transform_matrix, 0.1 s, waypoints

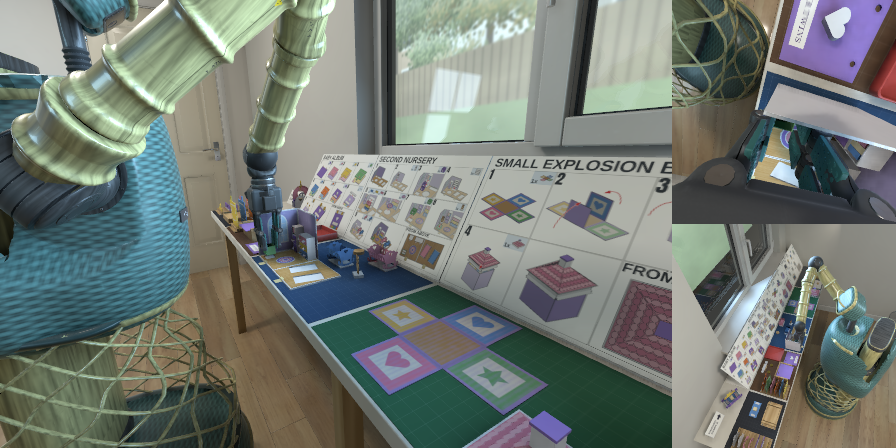R 388 64 55, 0 1 -100, 96 29 0, 26. Camera 414 -787 304, 18 95 -24, 98 -20 -5
matrix: -0.294 0.956 -0.001 0.388 0.956 0.294 0.005 0.064 0.005 0.001 -1.000 0.055; gripper: 0.026

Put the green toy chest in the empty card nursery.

matrix: -0.288 0.958 -0.001 0.387 0.958 0.288 0.002 0.069 0.003 -0.001 -1.000 0.051; gripper: 0.021
